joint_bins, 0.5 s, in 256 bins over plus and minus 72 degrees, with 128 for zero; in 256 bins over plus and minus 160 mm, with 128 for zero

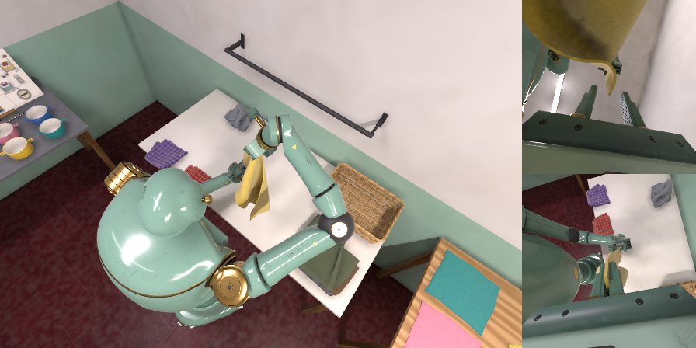R joints 118 27 -75 99 -89 100 -40, 374 -7 589, 0 47 -88, 100 0 1, 4. L joints 21 -2 -18 68 -59 116 -149, 406 58 377, -13 -39 91, 99 -3 13, 42. Torso joints 429. Base. Camera -21 -326 1288, 43 29 -86, 64 -77 6

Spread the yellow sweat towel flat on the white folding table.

128 128 128 128 128 128 128 12 126 123 129 141 132 111 141 97 128 128 128 128
